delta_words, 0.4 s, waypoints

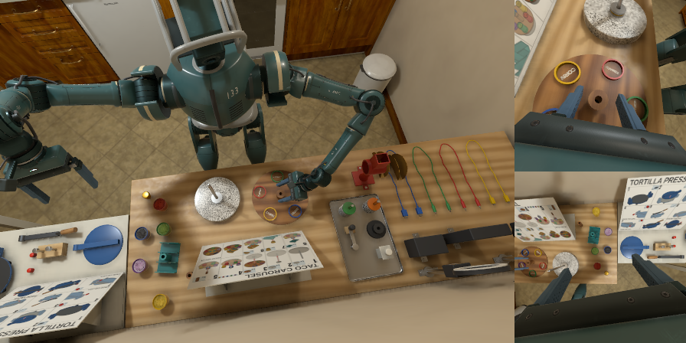R -484 614 192, 10 94 -32, -94 -1 -33, 110. L 76 1062 316, -66 75 -5, -9 0 100, 60. Base. Camera 1920, -2 93 36, 100 2 0

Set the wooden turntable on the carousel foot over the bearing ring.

R right 0 L left 1 down 30 near 1 tipaway 0 B500500500
